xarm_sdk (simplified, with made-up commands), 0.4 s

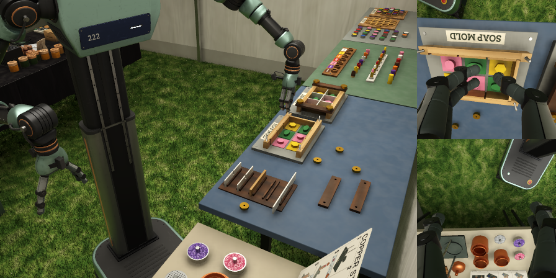R 269 -309 192, 0 0 -100, -38 92 0, 126, tips 0 -75 146, 12 74 147, -12 74 147. L 264 634 127, 3 -10 -99, -35 93 -10, 20, tips 0 19 145, 12 -18 146, -12 -18 146. Base. Camera 1168 -459 881, -67 50 -55, 62 79 -4
right.set_servo_cartesian([268.9, -309.4, 192.0, 179.8, 0.0, -157.5])
right.set_gripper_position(850)
right.move_thumb(0.0, -74.9, 145.6)
right.move_index(11.5, 73.7, 146.7)
right.move_middle(-11.5, 73.7, 146.7)
left.set_servo_cartesian([264.4, 634.5, 127.5, -174.1, -0.2, -159.3])
left.set_gripper_position(133)
left.move_thumb(0.0, 19.0, 145.3)
left.move_index(11.5, -17.7, 146.3)
left.move_middle(-11.5, -18.1, 146.4)
base.move(0.0, 0.0, 0.0)

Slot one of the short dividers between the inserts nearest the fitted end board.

right.set_servo_cartesian([269.3, -308.5, 192.2, 179.9, -0.1, -157.5])
right.move_index(11.5, 73.6, 146.8)
right.move_middle(-11.5, 73.6, 146.8)
left.set_servo_cartesian([272.7, 602.0, 127.4, -173.9, -0.3, -167.6])
left.set_gripper_position(140)
left.move_thumb(0.0, 19.2, 145.4)
left.move_index(11.5, -17.9, 146.3)
left.move_middle(-11.5, -18.2, 146.8)
base.move(0.1, 0.5, 0.0)
